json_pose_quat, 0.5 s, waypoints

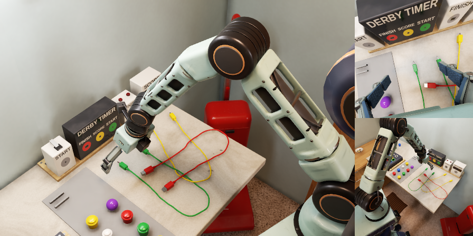R 576 243 66, 36 11 -93, 27 -96 -1, 138. Base. Camera -201 558 1035, 60 -39 -70, -55 -84 0
{"arm": {"position": [0.576, 0.243, 0.066], "rotation": [0.031, -0.973, -0.130, -0.188], "gripper": 0.138}, "base": [0.000, 0.000, 0.000]}

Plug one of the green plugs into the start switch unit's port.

{"arm": {"position": [0.579, 0.241, 0.035], "rotation": [0.033, -0.973, -0.136, -0.186], "gripper": 0.098}}
